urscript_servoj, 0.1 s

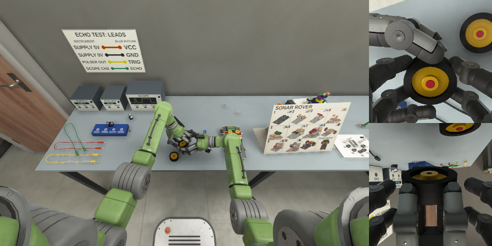R joints 3 -13 43 59 98 -96 -146, 514 10 914, 20 91 -36, -97 24 5, 73, tips 18 -45 147, 18 44 147, -18 45 147, -18 -45 147. L joints -12 1 63 32 64 -123 -45, 512 9 896, -14 -34 -93, 20 91 -37, 36, tips 18 26 146, 18 -26 146, -18 -27 146, -18 27 146. Torso joints 758. Base. Head 0 52. Camera 109 0 1598, 62 0 -79, 0 -100 0
servoj([0.0534, -0.2262, 0.7438, 1.0241, 1.7081, -1.6817, -2.5424]) # right
rq_move(108) # right
set_thumb([0.018, -0.045, 0.147]) # right
set_index([0.018, 0.044, 0.147]) # right
set_middle([-0.018, 0.045, 0.147]) # right
set_ring([-0.018, -0.045, 0.147]) # right
servoj([-0.2164, 0.0122, 1.1071, 0.5534, 1.1230, -2.1450, -0.7916]) # left
rq_move(182) # left
set_thumb([0.018, 0.026, 0.146]) # left
set_index([0.018, -0.026, 0.146]) # left
set_middle([-0.018, -0.027, 0.146]) # left
set_ring([-0.018, 0.027, 0.146]) # left
set_torso([0.758])
set_base([0.000, 0.000, 0.0000])
set_head([-0.0002, 0.9023])

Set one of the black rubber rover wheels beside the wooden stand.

servoj([0.0540, -0.2259, 0.7430, 1.0235, 1.7083, -1.6818, -2.5434]) # right
rq_move(149) # right
set_thumb([0.018, -0.035, 0.147]) # right
set_index([0.018, 0.033, 0.147]) # right
set_middle([-0.018, 0.045, 0.146]) # right
rq_move(212) # left
set_thumb([0.019, 0.012, 0.142]) # left
set_index([0.019, -0.007, 0.140]) # left
set_middle([-0.017, -0.008, 0.141]) # left
set_ring([-0.017, 0.007, 0.140]) # left
set_base([0.000, 0.000, -0.0002])
